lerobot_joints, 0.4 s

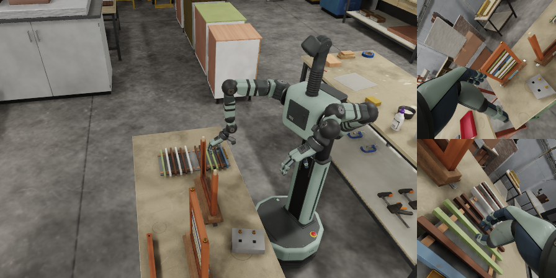R joints 103 23 -12 114 -16 54 -12, 420 -359 76, 9 -3 -100, 94 -32 10, 16, tips 12 25 104, 20 53 106, 5 53 105, -8 34 56. L joints 158 39 29 66 56 -48 -78, 539 382 576, 0 0 -100, -94 33 1, 81, tips 13 10 103, 18 -89 104, 3 -89 105, -11 -90 102. Torso joints 809. Base. Camera 1321 995 1422, -43 -67 -61, -85 53 2
{"right_j1.pos": 103.0, "right_j2.pos": 23.0, "right_j3.pos": -12.0, "right_j4.pos": 113.6, "right_j5.pos": -15.6, "right_j6.pos": 53.7, "right_j7.pos": -12.5, "right_grip.pos": 20, "right_thumb_x.pos": 12.2, "right_thumb_y.pos": 24.8, "right_thumb_z.pos": 104.5, "right_index_x.pos": 19.8, "right_index_y.pos": 53.4, "right_index_z.pos": 105.7, "right_middle_x.pos": 5.3, "right_middle_y.pos": 53.5, "right_middle_z.pos": 105.4, "right_ring_x.pos": -8.5, "right_ring_y.pos": 33.9, "right_ring_z.pos": 55.5, "left_j1.pos": 157.8, "left_j2.pos": 38.7, "left_j3.pos": 28.6, "left_j4.pos": 66.4, "left_j5.pos": 55.8, "left_j6.pos": -48.2, "left_j7.pos": -77.5, "left_grip.pos": 100, "left_thumb_x.pos": 12.6, "left_thumb_y.pos": 10.3, "left_thumb_z.pos": 103.3, "left_index_x.pos": 17.7, "left_index_y.pos": -89.0, "left_index_z.pos": 104.3, "left_middle_x.pos": 3.4, "left_middle_y.pos": -89.5, "left_middle_z.pos": 105.3, "left_ring_x.pos": -10.6, "left_ring_y.pos": -90.1, "left_ring_z.pos": 102.1, "t1.pos": 809.0, "forward.pos": 0.0, "left.pos": 0.0, "turn_left.pos": 0.0}

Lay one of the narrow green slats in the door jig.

{"right_j1.pos": 95.5, "right_j2.pos": 24.4, "right_j3.pos": -15.7, "right_j4.pos": 108.1, "right_j5.pos": -25.7, "right_j6.pos": 54.4, "right_j7.pos": -16.9, "right_grip.pos": 20, "right_thumb_x.pos": 12.3, "right_thumb_y.pos": 24.6, "right_thumb_z.pos": 104.5, "right_index_x.pos": 19.8, "right_index_y.pos": 53.9, "right_index_z.pos": 105.7, "right_middle_x.pos": 5.3, "right_middle_y.pos": 53.1, "right_middle_z.pos": 105.3, "right_ring_x.pos": -8.5, "right_ring_y.pos": 33.9, "right_ring_z.pos": 55.0, "left_j1.pos": 157.8, "left_j2.pos": 38.7, "left_j3.pos": 28.6, "left_j4.pos": 66.4, "left_j5.pos": 55.8, "left_j6.pos": -48.2, "left_j7.pos": -77.5, "left_grip.pos": 100, "left_thumb_x.pos": 12.6, "left_thumb_y.pos": 10.3, "left_thumb_z.pos": 103.3, "left_index_x.pos": 17.8, "left_index_y.pos": -89.0, "left_index_z.pos": 104.3, "left_middle_x.pos": 3.4, "left_middle_y.pos": -89.5, "left_middle_z.pos": 105.3, "left_ring_x.pos": -10.6, "left_ring_y.pos": -90.1, "left_ring_z.pos": 102.1, "t1.pos": 809.0, "forward.pos": 0.0, "left.pos": 0.0, "turn_left.pos": 0.0}
